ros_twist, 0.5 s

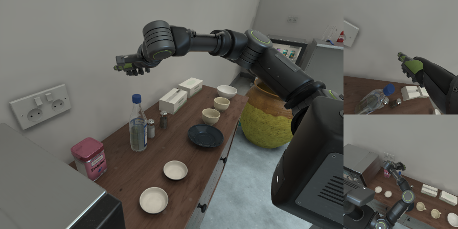R 586 -60 289, 21 -10 -97, 82 -53 23, 0, tips 61 87 74, 25 64 83, 5 66 87, -14 62 83, -33 56 72. Camera 211 369 527, 39 -75 -54, -86 -50 6

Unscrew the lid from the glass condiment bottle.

twist: {linear: {x: -0.011, y: -0.004, z: -0.003}, angular: {x: -0.01, y: 0.03, z: -0.08}}
gripper: {position: 0.000}
thumb: {thumb_x: 0.000, thumb_y: 0.000, thumb_z: 0.000}
index: {index_x: 0.000, index_y: 0.000, index_z: 0.002}
middle: {middle_x: 0.000, middle_y: 0.000, middle_z: 0.000}
ring: {ring_x: 0.000, ring_y: 0.000, ring_z: 0.000}
little: {little_x: 0.000, little_y: 0.000, little_z: 0.000}
